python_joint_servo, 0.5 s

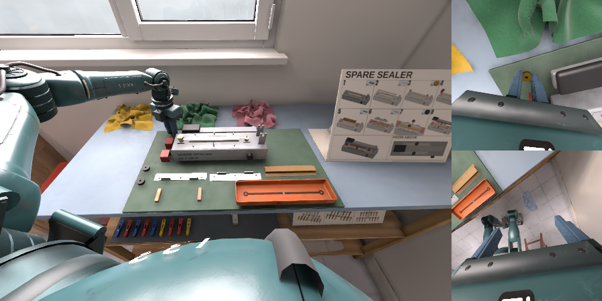R joints 143 70 -107 110 -61 114 -137, 337 -341 305, 0 1 -100, 0 -100 -1, 110. L joints 98 53 -112 72 -81 76 7, 537 394 27, 0 0 -100, -18 -98 0, 19. Torso joints 249. Base. Head 18 45. Camera 107 25 439, 67 22 -71, 31 -95 0
right.servo_j([2.494, 1.222, -1.867, 1.913, -1.062, 1.998, -2.383])
right.gripper.move(0.110)
left.servo_j([1.702, 0.919, -1.954, 1.263, -1.409, 1.327, 0.127])
left.gripper.move(0.019)
torso.move(0.249)
base.move(0.000, 0.000, 0.000)
head.move(0.313, 0.784)

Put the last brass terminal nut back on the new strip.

right.servo_j([2.496, 1.220, -1.866, 1.909, -1.060, 2.001, -2.384])
left.servo_j([1.853, 0.890, -1.973, 1.340, -1.360, 1.434, 0.511])
left.gripper.move(0.000)
torso.move(0.247)
head.move(0.312, 0.783)
